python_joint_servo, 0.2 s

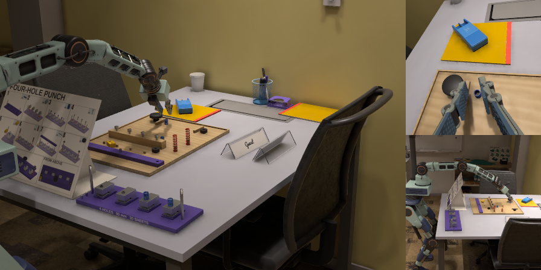R joints -2 78 0 40 42 25 124, 895 114 72, 64 31 -70, 43 -90 0, 24. Torso joints 338. Base. Camera -712 -1403 762, 72 60 -34, 63 -78 -2
arm.servo_j([-0.040, 1.369, 0.002, 0.690, 0.734, 0.433, 2.166])
arm.gripper.move(0.024)
torso.move(0.338)
base.move(0.000, 0.000, 0.000)

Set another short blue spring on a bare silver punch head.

arm.servo_j([-0.036, 1.367, 0.011, 0.699, 0.736, 0.423, 2.151])
